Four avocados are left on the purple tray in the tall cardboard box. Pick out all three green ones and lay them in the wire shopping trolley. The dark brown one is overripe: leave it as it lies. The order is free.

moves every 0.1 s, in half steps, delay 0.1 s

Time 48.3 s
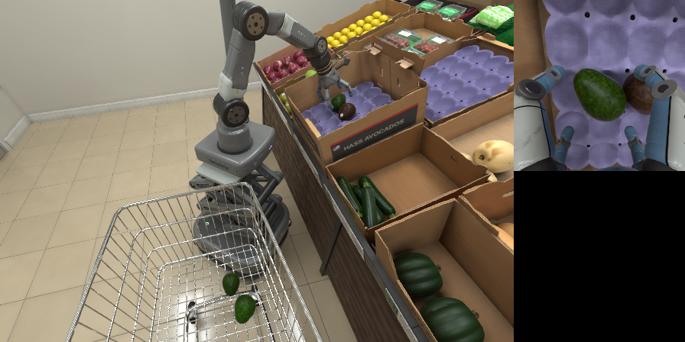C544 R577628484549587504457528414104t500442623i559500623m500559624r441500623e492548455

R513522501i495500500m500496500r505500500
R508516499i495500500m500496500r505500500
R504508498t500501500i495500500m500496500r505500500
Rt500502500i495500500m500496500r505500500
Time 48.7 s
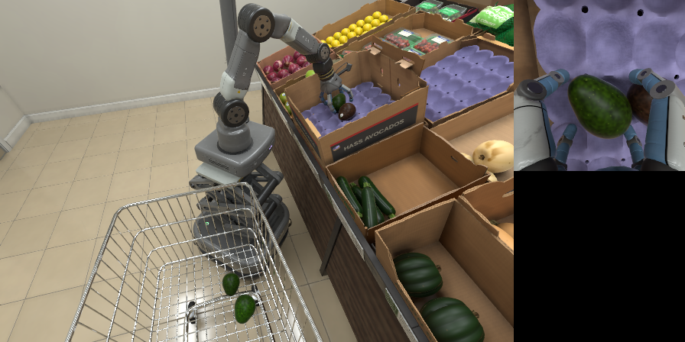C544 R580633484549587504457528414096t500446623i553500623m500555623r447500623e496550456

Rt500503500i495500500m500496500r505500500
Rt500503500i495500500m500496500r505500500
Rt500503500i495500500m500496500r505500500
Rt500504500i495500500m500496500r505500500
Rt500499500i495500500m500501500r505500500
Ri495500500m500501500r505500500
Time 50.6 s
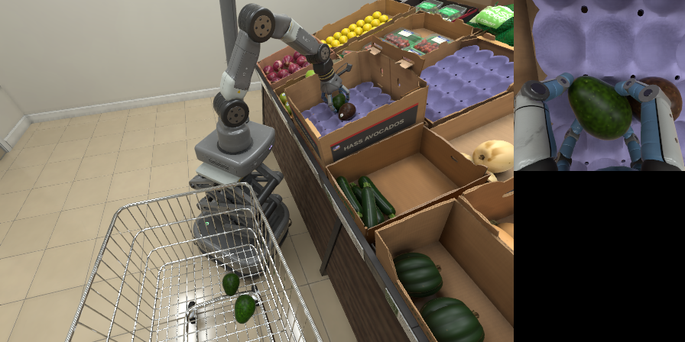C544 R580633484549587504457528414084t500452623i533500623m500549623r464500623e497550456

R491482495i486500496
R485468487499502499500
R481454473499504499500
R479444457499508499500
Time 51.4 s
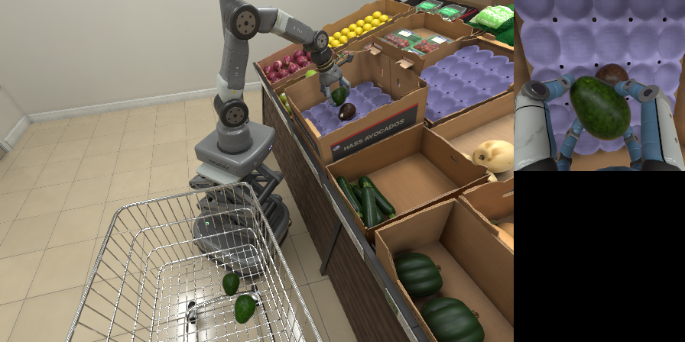C544 R574619471550587498450527418082t500453623i533500623m500548624r466500623e484546450

R476450415497520500500
R475454417497520500500
R477460423497520500500i487501496m501486499r513501497
R479466430497518500500i487501496m501486499r513501497
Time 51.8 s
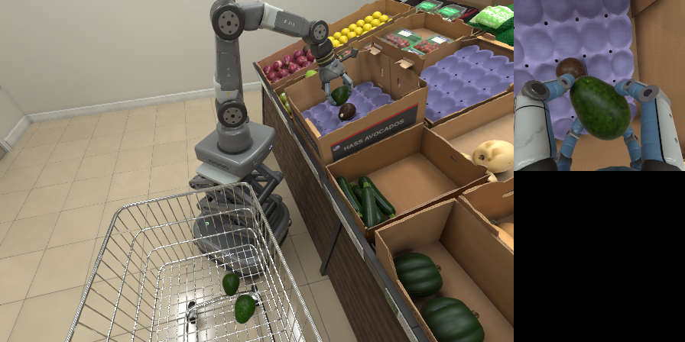C544 R569608452549587490438526426082t500453623i533500623m500548624r466500623e475545446

R482472439497516500500i487502496m501486499r513502497
R484478449497514500500i487502497m502486499r513502497
R488486471i487502496m502486498r513502496
Ri487502496m502486498r512502496
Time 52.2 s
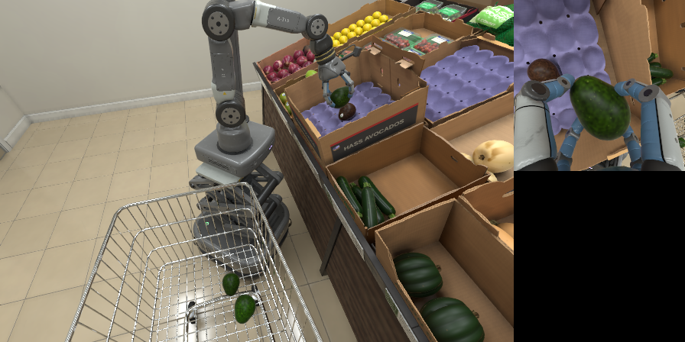C544 R566603439547587483430525433082t500453623i533500623m500548624r466500623e471545445

R499498499i487502496m502486498r512502496
Ri487502496m502487499r512502497
Ri487502496m502487498r512502497
Ri487502496m502486498r512502497
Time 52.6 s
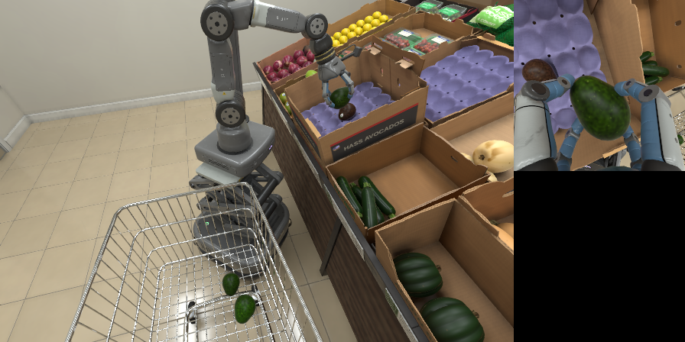C544 R565602438547587482429525434081t500453623i533500623m500548623r466500623e470545445

R493492486497504500500i487502496m502486498r512502497
R485486465497508500500i487502496m502486499r512502497
R477480442497514500500i487502496m502486499r512502497
R467478423496520499500i487502496m502486499r512502497
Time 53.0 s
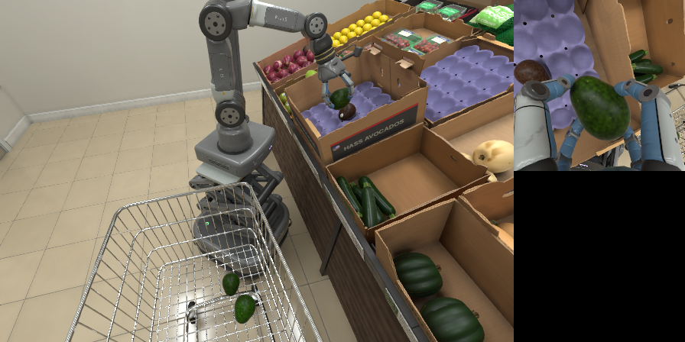C544 R564601433546586479427524436081t500453623i533500623m500548623r466500623e469545445

R460476409494524500500t500507499i487502496m502486498r512502497
R454478404493526502500i487503497m502486499r512503498
R450482402493528502500i487503497m502486499r512503498
R449488401495528503500t500507500i486503496m503486499r512503497
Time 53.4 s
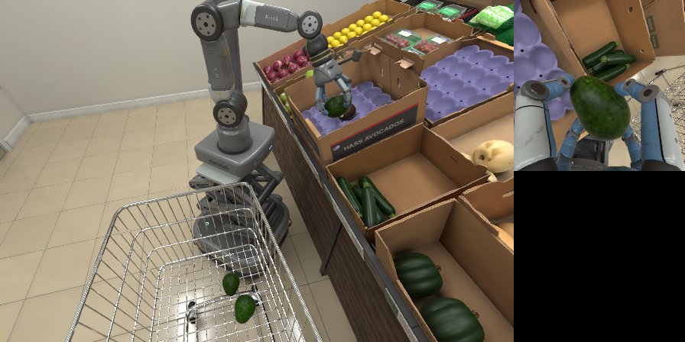C544 R555597413541585468416521449081t500453623i533500623m500548623r466500623e465545446

R446494401495530503500i486503496m503486499r512503497
R443500404496530504500i486503496m503486499r512503497
R441504407496530504500i486503496m503486499r512503497
R438506407496532504500i486503496m503486499r511503497
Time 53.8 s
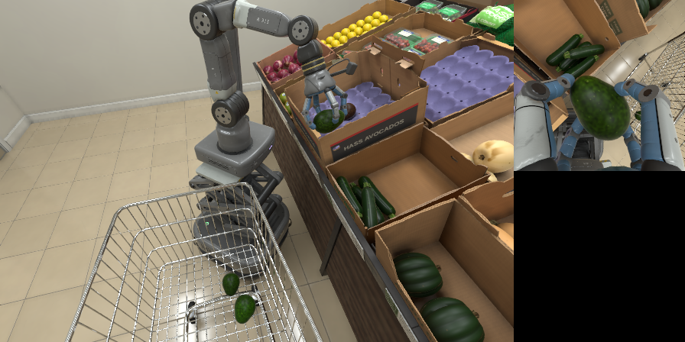C544 R543596392531585458407518468082t500453623i533500623m500548623r466500623e464545448

R432508411498532506500i486503496m503486499r511503497
R430510414498530506500i486503496m503485498r511503497
R427512417499530504500i486503496m503485498r511503497
R423514421500530506500i486503496m503485498r511503497
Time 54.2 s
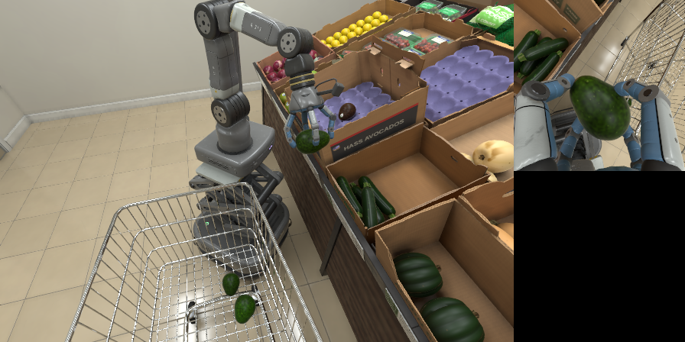C544 R529599373518586452402514489082t500453623i533500623m500548623r466500623e468545448

R419516426502530507500i487503496m503486499r511503497
R416518429502530507500t500506499i487503496m503486499r511503497
R414524434503530505500i487503496m503486498r511503497
R413528439503528505500i487503496m503485498r511503497
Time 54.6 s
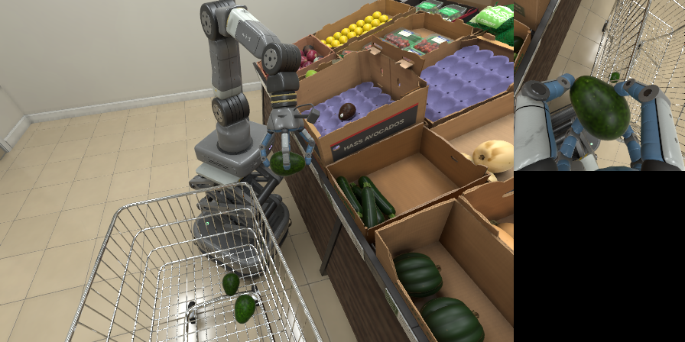C544 R511603358504587451401510511082t500453623i533500623m500548623r466500623e472545444

R412534443503526505500i487503497m503485499r511503497
R410542447506526505500i488503497m503486499r511503497
R412548454507526507500i488503497m503486499r511503497
R415556457509524505500i486503496m503485498r511503497
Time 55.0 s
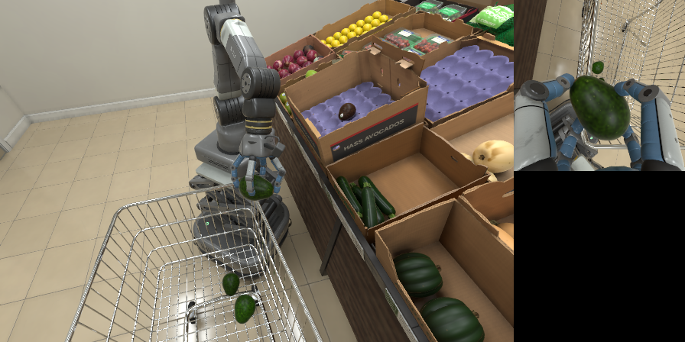C544 R492611346492589456405506531082t500453623i533500623m500548623r466500623e474545436

R421566462509520505500i486503496m503485498r511503497
R427576468509518505500i487503496m503485498r511503497
R433582473509516505500i487503497m504486499r510503498
R439588475510512504500i487503497m504486499r510503498
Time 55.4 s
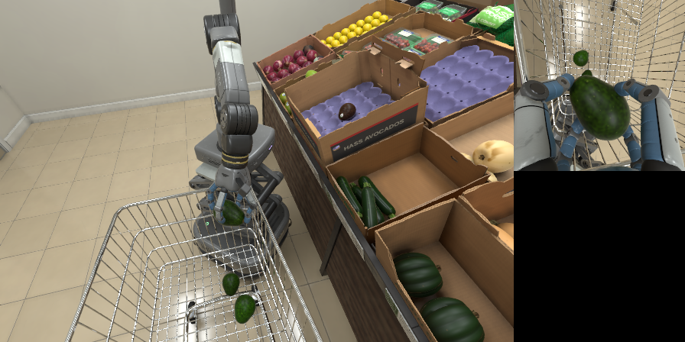C544 R475627338482592464411500545082t500453623i533500623m500547623r466500623e475548424

R448594478510510504500i487503497m504486499r510503498
R453598480510508504500i486503496m504485498r511503497
R459600483510508504500i487503496m504485498r511503497
R461602484510506504500i487503496m504485498r511503497
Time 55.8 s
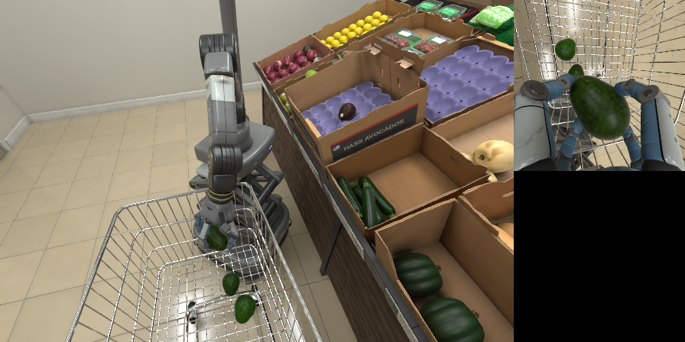C544 R464647334478594473414494551082t500453623i533500623m500547623r466500623e473555409

R465604485511504502500i488503497m504486499r510503498
R468604485510504501500i488503497m504486499r510504498
R471604488510504501500i488503497m504486499r510504498
R474606487510504501500i487504496m504485498r510504497
